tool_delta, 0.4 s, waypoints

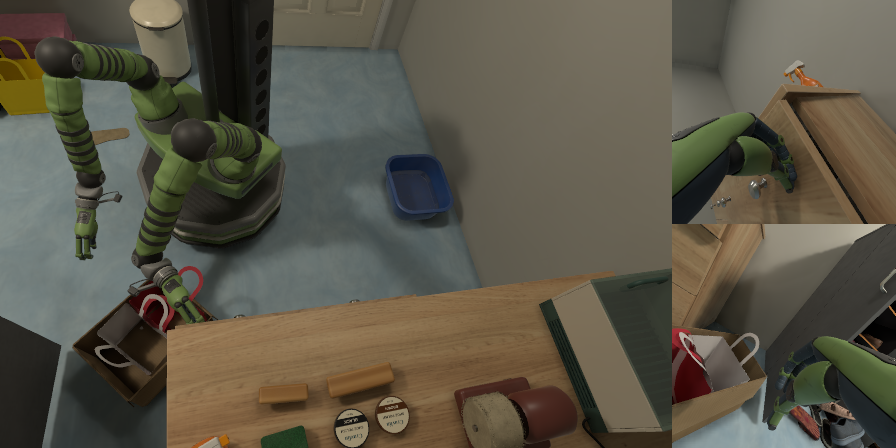R -594 1354 558, -10 93 -36, -1 -36 -93, 32, tips 15 17 147, 23 64 144, 6 64 144. L -169 1132 264, 61 53 -59, -38 85 37, 0, tips 11 -33 146, 23 -40 140, 6 -45 144. Camera 1783, 15 87 47, 98 -17 0

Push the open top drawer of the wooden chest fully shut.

R500500500500500500499t500500500i500499500m500499500 L517490519500500500501t499500499i505491504m500500499
